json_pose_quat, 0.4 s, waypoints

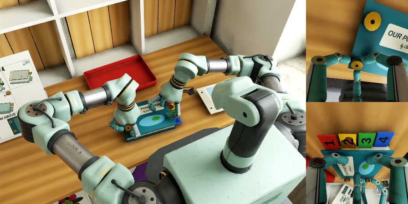R 458 -49 40, 6 40 -91, -80 56 20, 46, tips 0 -31 133, 27 16 133, -27 15 133. L 432 100 38, 0 0 -100, 63 -78 0, 34, tips 0 25 132, 22 -13 132, -21 -12 132. Base. Camera -170 299 977, 56 -28 -78, -45 -89 0
{"right": {"position": [0.458, -0.049, 0.040], "rotation": [0.119, -0.436, 0.876, 0.171], "gripper": 0.046, "thumb": [0.000, -0.031, 0.133], "index": [0.027, 0.016, 0.133], "middle": [-0.027, 0.015, 0.133]}, "left": {"position": [0.432, 0.100, 0.038], "rotation": [0.002, -0.943, -0.333, 0.000], "gripper": 0.034, "thumb": [0.000, 0.025, 0.132], "index": [0.022, -0.013, 0.132], "middle": [-0.021, -0.012, 0.132]}, "base": [0.000, 0.000, 0.000]}

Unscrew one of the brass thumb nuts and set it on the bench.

{"right": {"position": [0.458, -0.049, 0.036], "rotation": [0.116, -0.434, 0.876, 0.174], "gripper": 0.049, "thumb": [0.000, -0.033, 0.135], "index": [0.028, 0.016, 0.133], "middle": [-0.027, 0.016, 0.132]}, "left": {"position": [0.432, 0.099, 0.038], "rotation": [0.002, -0.986, 0.166, -0.001], "index": [0.022, -0.012, 0.132]}}
